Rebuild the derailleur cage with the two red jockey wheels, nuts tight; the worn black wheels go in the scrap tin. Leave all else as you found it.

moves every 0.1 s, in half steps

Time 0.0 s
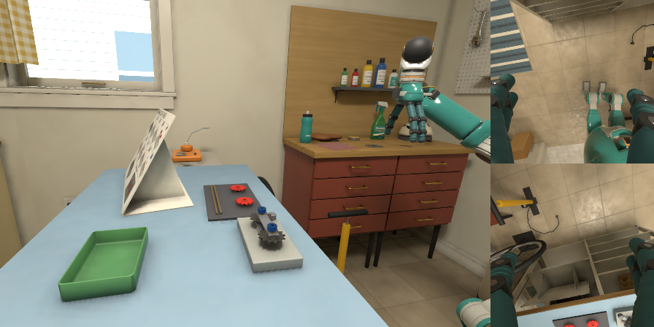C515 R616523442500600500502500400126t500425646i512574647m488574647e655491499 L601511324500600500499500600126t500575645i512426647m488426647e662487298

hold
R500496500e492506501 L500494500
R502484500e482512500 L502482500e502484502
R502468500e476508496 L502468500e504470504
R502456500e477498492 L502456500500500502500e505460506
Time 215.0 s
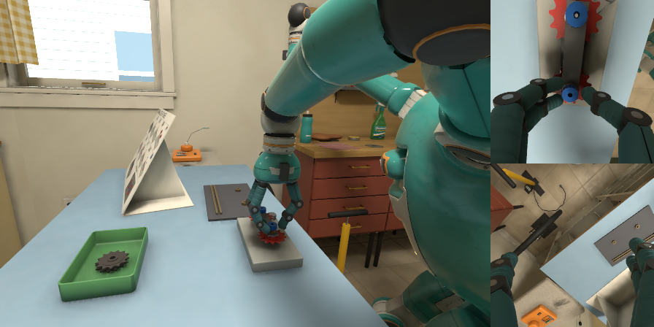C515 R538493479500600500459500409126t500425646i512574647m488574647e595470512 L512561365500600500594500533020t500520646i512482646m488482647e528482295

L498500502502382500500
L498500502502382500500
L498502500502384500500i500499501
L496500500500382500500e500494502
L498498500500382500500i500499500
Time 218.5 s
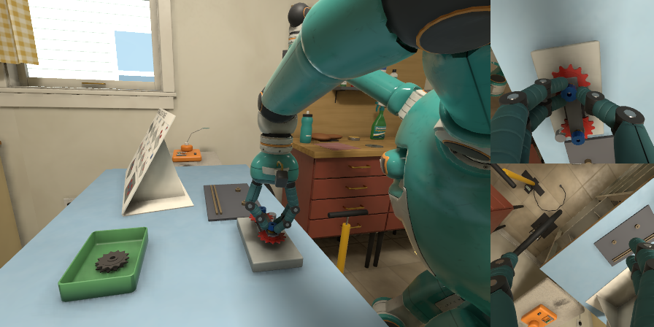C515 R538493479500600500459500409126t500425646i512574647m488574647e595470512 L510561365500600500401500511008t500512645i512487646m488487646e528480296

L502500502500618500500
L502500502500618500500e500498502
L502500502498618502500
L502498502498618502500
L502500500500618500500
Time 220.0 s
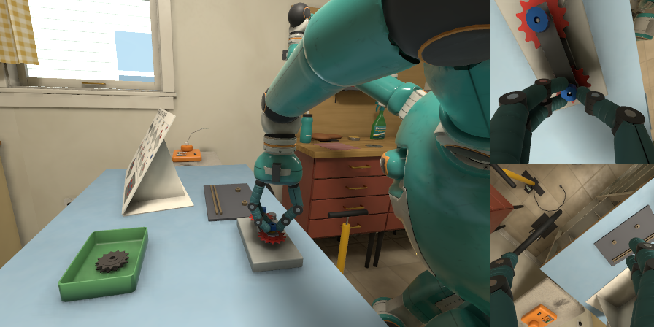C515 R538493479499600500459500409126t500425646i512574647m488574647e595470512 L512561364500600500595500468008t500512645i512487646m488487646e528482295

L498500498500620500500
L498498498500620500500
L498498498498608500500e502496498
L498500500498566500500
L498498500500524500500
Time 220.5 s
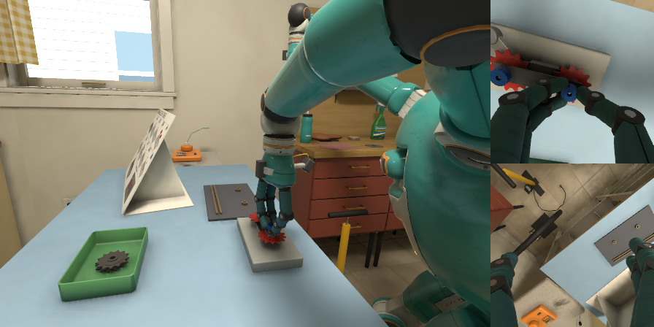C515 R538493479500600500459500409126t500425646i512574647m488574647e595470512 L511561364500600500537500407008t500512645i512487646m488487646e529482294

L500498500
hold
Lt500490496i500507498m500507498
Lt500497499i500502499m500502499
L500500500500494500500t500501500i500499500m500499500
L500500500500472500500t500502500i500498500m500498500
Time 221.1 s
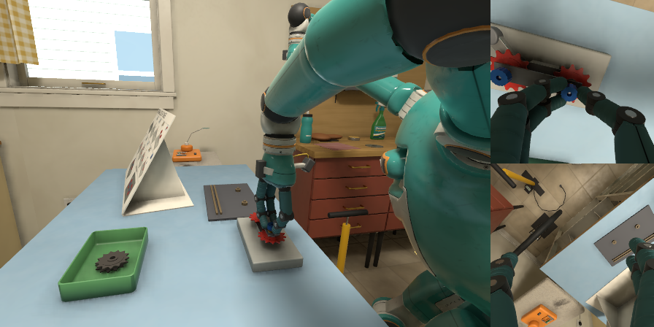C515 R538493479500600500459500409126t500425646i512574647m488574647e595470512 L511561364500600500541500409011t500514646i512486646m488486647e529482294

L500500502500446500500t500503500i500497500m500497500
L502500502500416500500t500504500i500496500m500496500
L502500502502392500500i500496500
L502500502502384500500t500503500i500498500m500499500e500494504
L500500502502382500500
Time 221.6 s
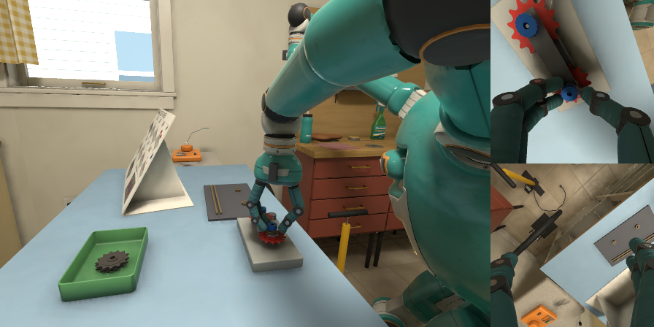C515 R538493479500600500459500409126t500425646i512574647m488574647e595470512 L512561364500600500597500475020t500519646i512482646m488482647e529482294

L498500504502382500500m500499500
L500500502502380498500m500499500
L500500502502382498500e500492504
L498500502500382500500
L496498504500382500500
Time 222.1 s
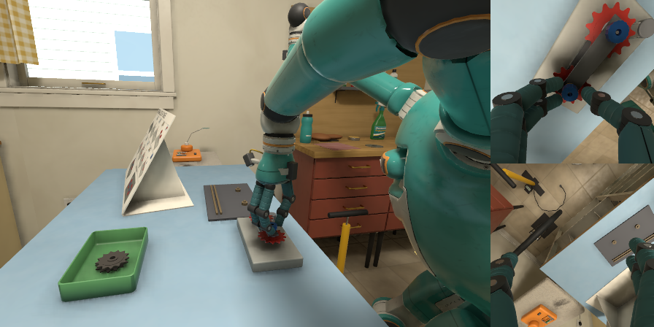C515 R538493479500600500459500409126t500425646i512574647m488574647e595470512 L511561365500600500564500577021t500519646i512482646m488481647e528481295

L498500500500382500500
L498500500500382500500
L496500500502380500500e502494500
L496500500502382500500
L498500500500382500500
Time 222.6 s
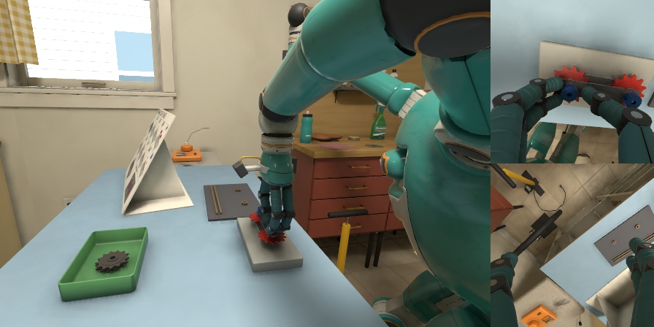C515 R538493479500600500459500409126t500425646i512574647m488574647e595470512 L511561365500600500459500591021t500519646i512482646m488481647e528481296

L498502498500382500500
L498500496500382500500e502496500
L500500496500382500500
L500500498502382500500
L500500498502382500500e502498500
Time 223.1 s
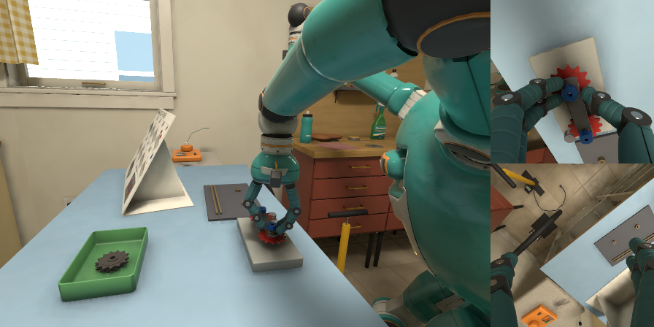C515 R538493479500600500459500409126t500425646i512574647m488574647e595470512 L510561364500600500400500503021t500519646i512482646m488481647e528481295

L500500496500380500500
L502500498500382500500
L502500498502382500500e504496498
L502500498502384500500
L502500498500390500500
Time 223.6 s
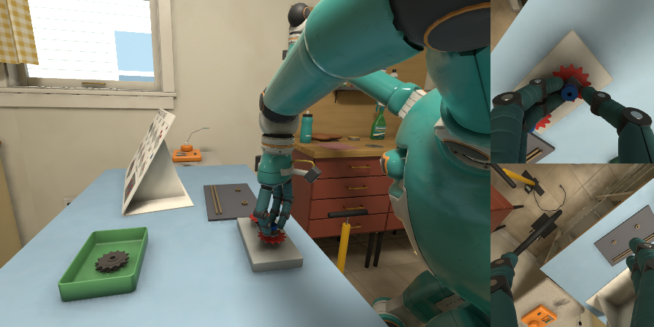C515 R538493479500600500459500409126t500425646i512574647m488574647e595470512 L511561364500600500453500412021t500519646i512482646m488481647e529480295

L502500500500432500500
L500500500500476500500
L500500500
hold
Lt500495500i500503500m500504500
Lt500494500i500504500m500505500
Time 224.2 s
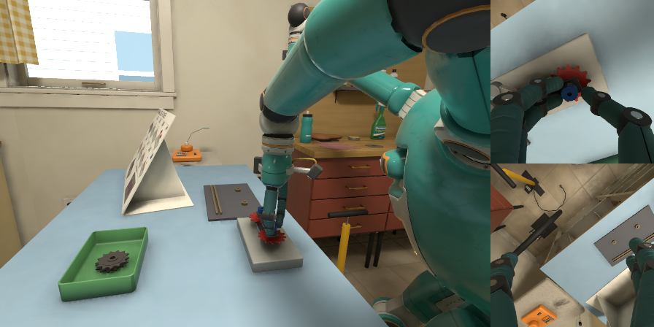C515 R538493479500600500459500409126t500425646i512574647m488574647e595470512 L511561364500600499472499404020t500519646i512482646m488482647e529480295

L502500500t500494500i500504500m500505500
Lt500494500i500504501m500505500
Lt500499500i500504501m500501500
L500500500i500505500
L500500500500504500500t500494498i500502499m500504499
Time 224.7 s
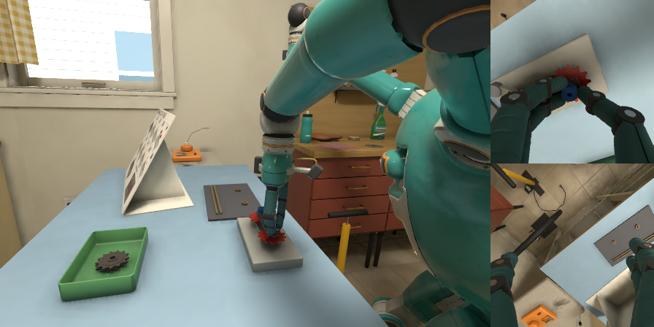C515 R538493479500600500459500409126t500425646i512574647m488574647e595470512 L511561364500600500471499404011t500514647i512487648m488485647e529480295

L500500500500526500500t500489495i500505497m500508497
L498500500500556500500t500488495i500506497m500509497
L498500500500586500500m500508497e500498502
L498500502500606500500
L498500502498616500500
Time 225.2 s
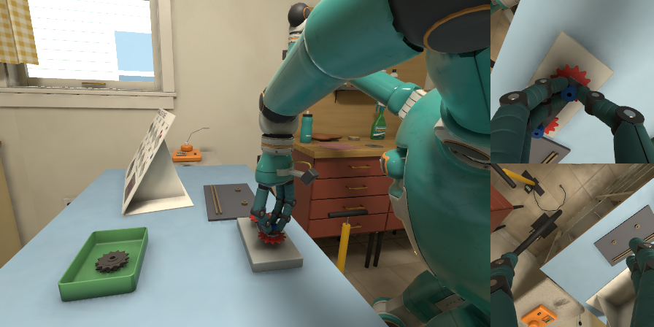C515 R538493479500600500459500409126t500425646i512574647m488574647e595470512 L511561364500600500422500438008t500512646i512487647m488486647e529480295

L500500502498620500500t500488495i500507497m500509497
L500500504498620500500t500487494i500509496m500510496e497498506
L500500504498618500500t500486494
L502498502500618500500
L502498502500618500500e500502500
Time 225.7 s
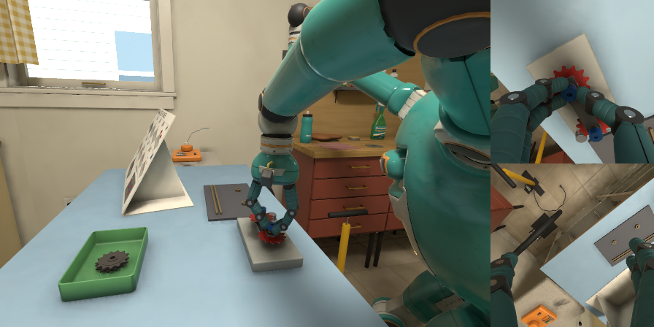C515 R538493479500600500459500409126t500425646i512574647m488574647e595470512 L510561365500600500410500544008t500512646i512488646m488487646e528481295

L502500502498618500500
L504500502498620500500
L504500502500618500500e502498498
L504498500500618500500
L504498500498618500500
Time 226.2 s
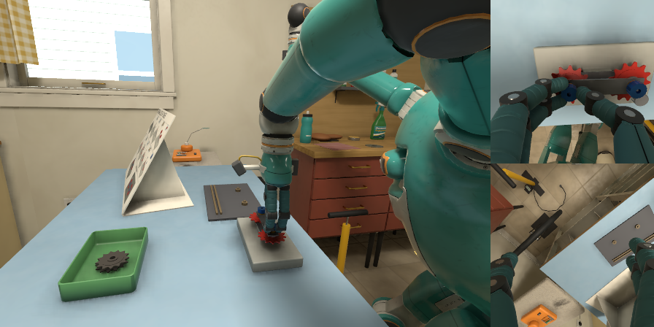C515 R538494479500600500459500409126t500425646i512574647m488574647e595470512 L511561365500600500501500600008t500512646i512487646m488487646e528481296

L504500498498618500500
L504500498500618500500e504496498
L502498498500618500500
L502498498500618500500
L502500496500618500500
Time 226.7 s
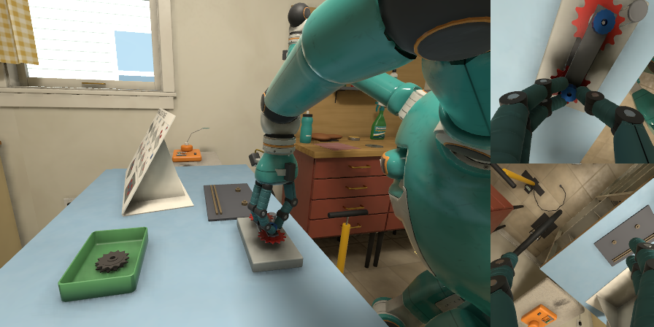C515 R538493479500600500459500409126t500425646i512574647m488574647e595470512 L512561365500600500590500543008t500512646i512487646m488487646e528482295

L500500496498618502500
L500498496498618502500e502498500
L500498496500618500500
L498500496500618500500
L498500498498618500500
